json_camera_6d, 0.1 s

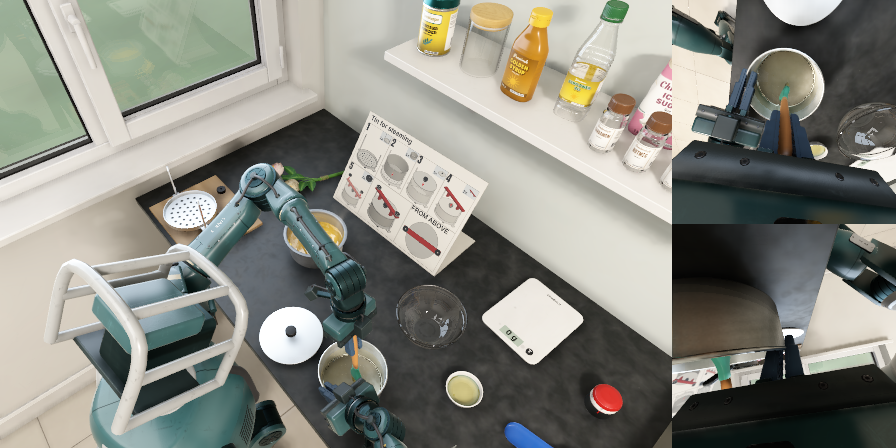R -20 367 1054, -53 -5 85, -76 47 -44, 5. L 38 260 1012, 10 75 65, 68 -53 51, 13. Base. Camera 1091, 1 -67 -75
{"right": {"position": [-0.020, 0.367, 1.054], "rotation": [0.379, 0.880, 0.288, -0.762, 0.473, -0.443], "gripper": 0.005}, "left": {"position": [0.038, 0.260, 1.012], "rotation": [-0.725, -0.395, 0.565, 0.682, -0.525, 0.508], "gripper": 0.013}, "base": [0.000, 0.000, 0.000]}

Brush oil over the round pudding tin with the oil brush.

{"right": {"position": [-0.021, 0.367, 1.054], "rotation": [0.377, 0.880, 0.289, -0.762, 0.472, -0.445], "gripper": 0.000}, "left": {"position": [0.038, 0.262, 1.014], "rotation": [-0.725, -0.395, 0.565, 0.682, -0.525, 0.509], "gripper": 0.000}, "base": [0.000, 0.000, 0.000]}
